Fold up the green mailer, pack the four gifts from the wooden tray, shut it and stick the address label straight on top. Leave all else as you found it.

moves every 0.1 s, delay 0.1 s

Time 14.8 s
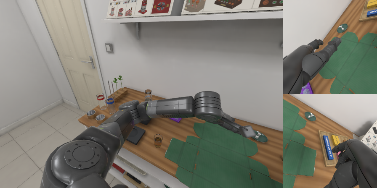C532 R617602268507600506574491566072t515488623i515605624m506544575r490540566l479539560e612578174 L572602329507600504415508448033t568405579i526361601m504353608r483360602l463382592e483588348 E554531

Lt495503504i495514513m500512509r500503503l498498497
L499499499t494517511i491546527m499558520r501534520l500513509
Lt485531512i492576524m500595494r505582512l507552512
Lt474541504i497573509m502583459r507593470l515574485
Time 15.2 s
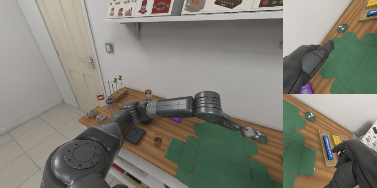C532 R617602268507600506574491566072t515488623i515605624m506544575r490540566l479539560e612578174 L572602329507600504415508448000t552415587i517406627m503415623r484400619l464403605e483588348 E554531

Lt471538494i500545498m503542456r506561451l513559457
Lt478526493l512521459
Li500506498m500502493
Li501503499m500500495r500500494l501500494
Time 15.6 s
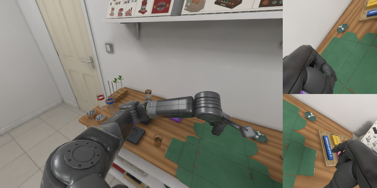C532 R617602268507600506574491566072t515488623i515605624m506544575r490540566l479539560e612578174 L572602329507600504415508448000t523454582i517450625m506457579r490461571l478461562e483588348 E554531

Lt498502499i500502499r500499495l500500498 B501499503
Lt499501499 B506494513
Li500501500 B514486529
Li500500501 B522479545
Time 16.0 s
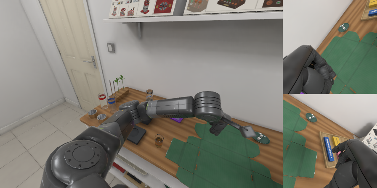C532 R618602268507600506574491566072t515488623i515605624m506544575r490540566l479539560e612578173 L572602329508600504415509448000t521456581i517452624m506456575r490460566l478461560e485588348 E554531

B528473558
B532469566
B535468571
B534469569
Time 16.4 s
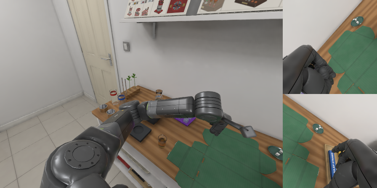C532 R617602268507600506574491566072t515488623i515605624m506544575r490540566l479539560e608578172 L572602329507600504415508448000t521456581i517453624m506456575r490460566l478461560e484588349 E554531

B531472563
B524477551
B517483537
B509491520
